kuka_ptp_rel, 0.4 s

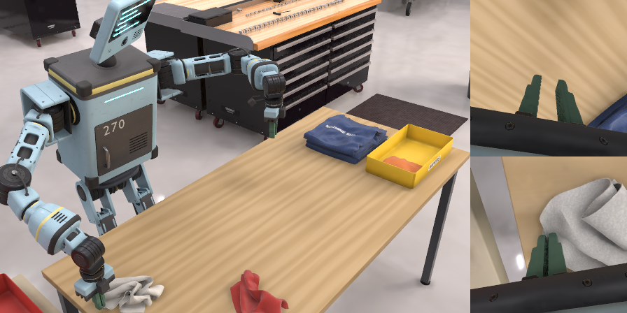R joints 86 53 -104 70 -89 63 -171, 498 -444 14, -1 0 -100, -15 99 0, 3. L joints 109 63 -95 92 93 -91 54, 477 413 248, 0 0 -100, -42 91 0, 22. Torso joints 504. Base. Camera 1522 -909 1138, -59 62 -51, 73 68 -2

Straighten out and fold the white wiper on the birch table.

R: PTP_REL {A1 1.82, A2 1.35, A3 0.31, A4 2.78, A5 -0.56, A6 1.74, A7 3.55}
R: GRIP(5.5)
L: PTP_REL {A1 -0.18, A2 2.00, A3 0.92, A4 3.95, A5 -0.47, A6 2.22, A7 -2.45}
L: GRIP(60.7)
